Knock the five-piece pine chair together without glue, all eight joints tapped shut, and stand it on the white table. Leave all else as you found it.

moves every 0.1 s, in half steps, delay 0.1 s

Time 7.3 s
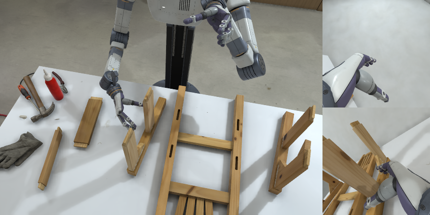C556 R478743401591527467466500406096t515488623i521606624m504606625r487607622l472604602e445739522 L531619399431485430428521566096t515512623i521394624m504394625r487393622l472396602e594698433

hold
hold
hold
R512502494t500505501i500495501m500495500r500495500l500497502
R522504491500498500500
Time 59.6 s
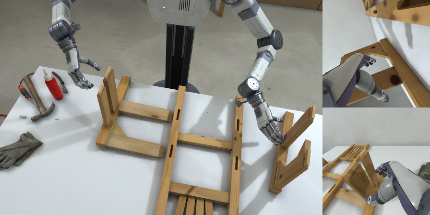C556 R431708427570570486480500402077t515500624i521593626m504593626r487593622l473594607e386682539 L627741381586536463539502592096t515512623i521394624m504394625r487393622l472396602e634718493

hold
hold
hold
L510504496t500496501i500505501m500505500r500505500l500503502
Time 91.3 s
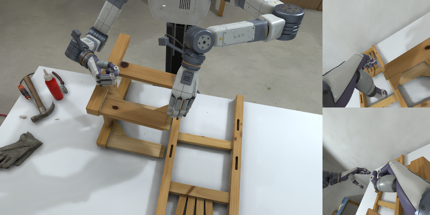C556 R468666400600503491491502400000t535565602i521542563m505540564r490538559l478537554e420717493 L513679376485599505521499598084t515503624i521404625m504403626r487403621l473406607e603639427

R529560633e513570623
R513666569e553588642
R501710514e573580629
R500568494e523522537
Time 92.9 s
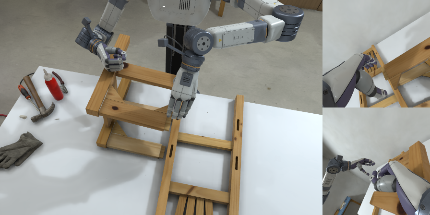C556 R472670420599500490490501401000t535565602i521542563m505540564r490538559l478537554e423727511 L512679375485599505521498598084t515503624i521404625m504403626r487403621l473406607e603639427

R502464502
R502590502
R500686500e568582611
R498694500e572574607
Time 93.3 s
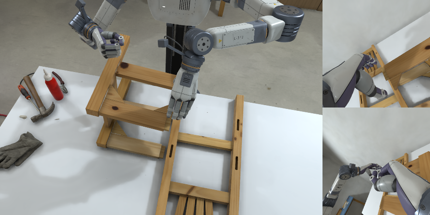C556 R473661420600501491491503400000t535565602i521542563m505540564r490538559l478537554e418722505 L513679375485599505521498598084t515503624i521404625m504403626r487403621l473406607e603638427

R500530500e513512519
R498394494e456456434
R490506490494502490500e518512511 L490508488
hold
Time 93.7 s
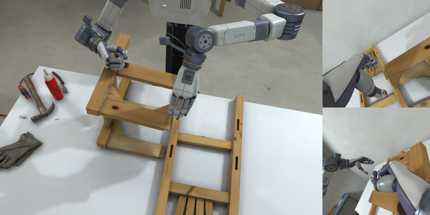C556 R473669421599505491491502400000t535565602i521542563m505540564r490538559l478537554e420725509 L513679376484599505521499598084t515503624i521404625m504403626r487403621l473406607e603639427

hold
hold
hold
hold
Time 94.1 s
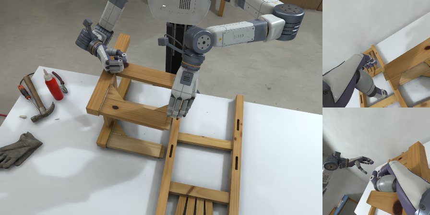C556 R473677421599504490490497401000t535565602i521542563m505540564r490538559l478537554e425728515 L513679376485599505521499598084t515503624i521404625m504403626r487403621l473406607e603638427

R500414498506500494500
R502336504510500492500
R502362506506500494500
R502464502504500496500
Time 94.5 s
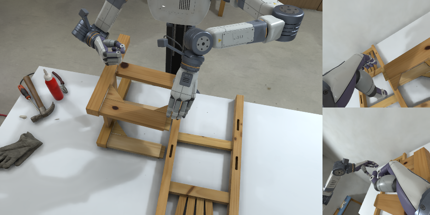C556 R472661420600502490490501400000t535565602i521542563m505540564r490538559l478537554e418722505 L512679375485599505521498598084t515503624i521404625m504403626r487403621l473406607e603638427

R500590500e536548555
R498686500e570582609
R500690502
R500528502
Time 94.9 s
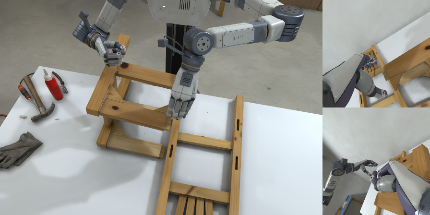C556 R472673421600501490490503401000t535565602i521542563m505540564r490538559l478537554e423727513 L512679375485599505521498598084t515503624i521404625m504403626r487403621l473406607e603638427

R498502496500500500500
R490504488494502490500
hold
L502494504
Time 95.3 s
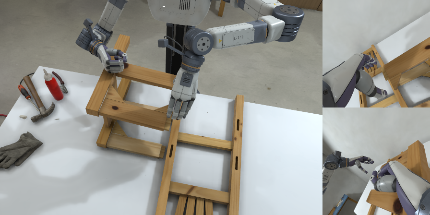C556 R472678421599505490490497401000t535565602i521542563m505540564r490538559l478537554e424728515 L512680375485599505521498598084t515503624i521404625m504403626r487403621l473406607e603638427

hold
hold
hold
hold
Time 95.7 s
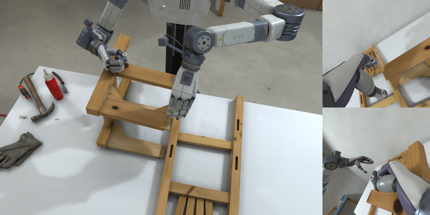C556 R473678421599505490490497401000t535565602i521542563m505540564r490538559l478537554e424729516 L512679375485599505521498598084t515503624i521404625m504403626r487403621l473406607e603638427

R496494492502500494500
R486444443504500492500
R474386389506498490500
R469358369508498492500
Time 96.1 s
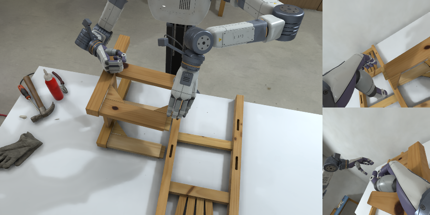C556 R472674417599503490490499401000t535565602i521542563m505540564r490538559l478537554e423727510 L512679376485599505521498598084t515503624i521404625m504403626r487403621l473406607e603638427

R481400411
R493468468502502498500 L502498502
R498606500e518546551
R496726504
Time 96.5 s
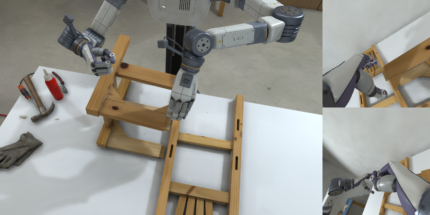C556 R468655398600500491491503400000t535565602i521542563m505540564r490538559l478537554e419713487 L512680375485599505521498598084t515503624i521404625m504403626r487403621l473406607e603638427

R498624500
R500386498
R507320536e464446449
R524380619e471492527
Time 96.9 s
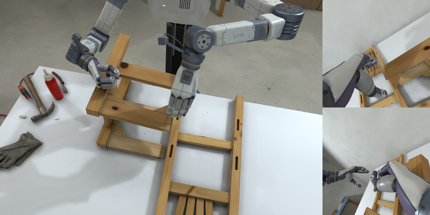C556 R468669399600502491491502400000t535565602i521542563m505540564r490538559l478537554e421718494 L512679376485599505521499598084t515503624i521404625m504403626r487403621l473406607e603638427

R533518643e498554608
R521638591e539584640
R505714526e573586637
R500620496
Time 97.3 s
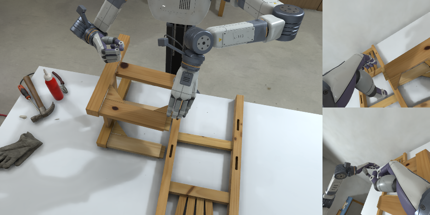C556 R472667420599500490490503401000t535565602i521542563m505540564r490538559l478537554e420724509 L512678376485599505521498598084t515503624i521404625m504403626r487403621l473406607e603638427

R500504492500500500500
hold
hold
R498504500
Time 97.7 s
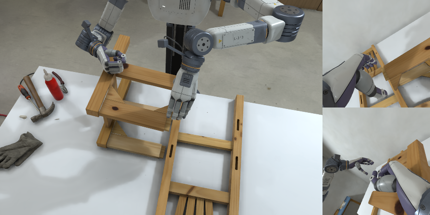C556 R472677420599501489489501401000t535565602i521542563m505540564r490538559l478537554e424728515 L512679375485599505521498598084t515503624i521404625m504403626r487403621l473406607e603638427

L498500498
R500504496502500496500
hold
hold
